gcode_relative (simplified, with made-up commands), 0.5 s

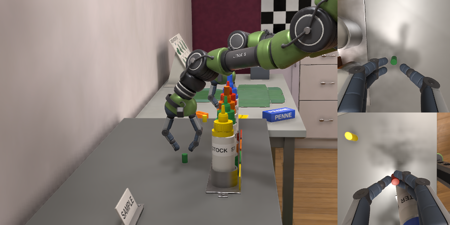R 463 -387 79, -5 1 -100, -99 17 5, 6, tips 0 -13 145, 12 8 147, -12 13 147. L 564 -47 51, -5 0 -100, 100 1 -5, 26, tips 0 22 146, 12 -21 147, -12 -21 147. Base. Camera 394 1327 483, 15 -96 -23, -99 -14 -3

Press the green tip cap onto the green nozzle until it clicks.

T1 G91 G1 X-2.7 Y21.5 Z119.3 A0.0 B0.5 C7.3 S0.0
T1 M100 (thumb) 0.0 4.7 -2.0
T1 M100 (index) 0.0 -2.9 -1.3
T1 M100 (middle) 0.0 -4.6 -1.7
T2 G91 G1 X0.0 Y0.0 Z0.0 A0.0 B0.0 C0.0 S26.1
